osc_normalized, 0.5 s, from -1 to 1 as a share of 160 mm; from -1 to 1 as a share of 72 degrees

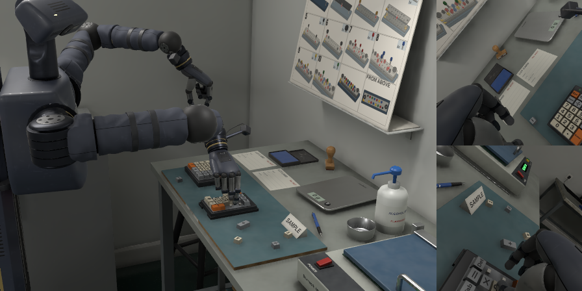R 524 -47 54, 3 -13 -99, 12 -98 13, 8, tips 17 33 122, 15 67 126, 7 44 74, -10 40 66, -21 39 59. L 498 298 223, -8 2 -100, -98 21 8, 11, tips 15 -28 125, 15 -65 126, 6 -44 74, -10 -40 66, -21 -39 59. Base. Camera 142 -1485 793, 22 91 -36, 97 -23 1

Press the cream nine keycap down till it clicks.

[0.006, 0.001, 0.067, 0.000, 0.000, 0.000, 0.57, -0.012, -0.047, 0.010, 0.000, 0.000, 0.000, 0.000, 0.000, 0.000, 0.000, 0.000, 0.000, 0.000, 0.000, 0.000, 0.000, 0.000, 0.000, 0.000, 0.000, 0.000, 0.78, 0.000, 0.000, 0.000, 0.000, 0.000, 0.000, 0.000, 0.000, 0.000, 0.000, 0.000, 0.000, 0.000, 0.000, 0.000, 0.000, 0.000, 0.001]
